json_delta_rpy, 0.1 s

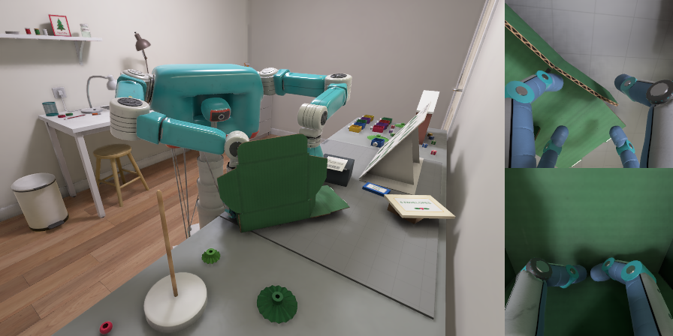R 504 -61 18, 5 -4 -100, 56 -83 6, 10, tips 0 -13 117, 12 0 118, 0 11 119, -11 0 118. L 492 196 80, -5 8 -100, -98 18 6, 70, tips 0 42 123, 42 0 123, 0 -41 123, -42 0 123. Base. Camera 1085 -283 464, -82 38 -43, 42 91 2

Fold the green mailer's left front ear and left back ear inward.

{"right": {"position": {"x": 0.4, "y": 0.5, "z": -1.2}, "rotation": {"roll": 0.0, "pitch": 0.1, "yaw": 0.0}, "grip": 0.00, "thumb": {"thumb_x": 0.0, "thumb_y": -1.5, "thumb_z": 1.2}, "index": {"index_x": 1.6, "index_y": 0.0, "index_z": 2.5}, "middle": {"middle_x": 0.5, "middle_y": 1.5, "middle_z": 1.5}, "ring": {"ring_x": -1.8, "ring_y": 0.0, "ring_z": 2.5}}, "left": {"position": {"x": 0.3, "y": -0.2, "z": -9.3}, "rotation": {"roll": 0.0, "pitch": 0.1, "yaw": -0.2}}}
